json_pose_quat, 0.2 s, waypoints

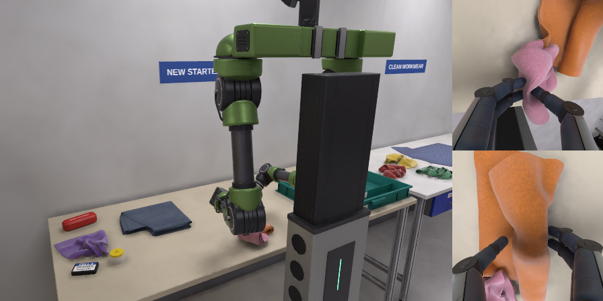R 475 -122 33, 0 15 -99, 0 -99 -15, 63, tips 0 -41 145, 12 39 147, -12 39 147. L 307 17 73, 2 -33 -95, 7 -94 33, 6, tips 0 12 143, 12 -10 145, -12 -11 144. Base. Camera -757 761 815, 82 -49 -28, -51 -86 0
{"right": {"position": [0.475, -0.122, 0.033], "rotation": [0.074, -0.997, -0.003, 0.001], "gripper": 0.063, "thumb": [0.000, -0.041, 0.145], "index": [0.012, 0.039, 0.147], "middle": [-0.012, 0.039, 0.147]}, "left": {"position": [0.307, 0.017, 0.073], "rotation": [0.166, 0.986, 0.035, 0.005], "gripper": 0.006, "thumb": [0.000, 0.012, 0.143], "index": [0.012, -0.010, 0.145], "middle": [-0.012, -0.011, 0.144]}, "base": [0.000, 0.000, 0.000]}

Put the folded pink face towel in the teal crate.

{"right": {"position": [0.455, -0.121, 0.035], "gripper": 0.075, "thumb": [0.000, -0.046, 0.145], "index": [0.012, 0.044, 0.147], "middle": [-0.012, 0.044, 0.147]}, "left": {"position": [0.307, 0.016, 0.073], "rotation": [0.166, 0.985, 0.035, 0.005], "gripper": 0.000, "thumb": [0.000, -0.004, 0.136], "index": [0.012, 0.002, 0.140], "middle": [-0.012, 0.000, 0.140]}}
